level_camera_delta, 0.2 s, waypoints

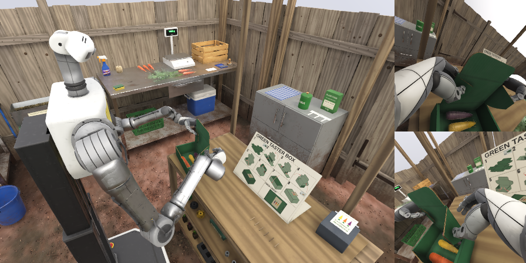R 73 795 932, -48 47 74, 84 0 54, 45, tips 14 22 134, 25 83 135, 7 82 135, -12 83 131. L -4 788 1110, 39 46 -80, -90 1 -43, 1, tips 19 -48 130, 25 -65 134, 6 -65 133, -11 -64 131. Base. Camera 1822, 0 57 82, 100 0 0

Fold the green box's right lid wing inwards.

R478499535500498500487t501515497i499491499m500496499r500495500 L501506497500500501499t500477488i497517492m499508496r500506498 B499500500
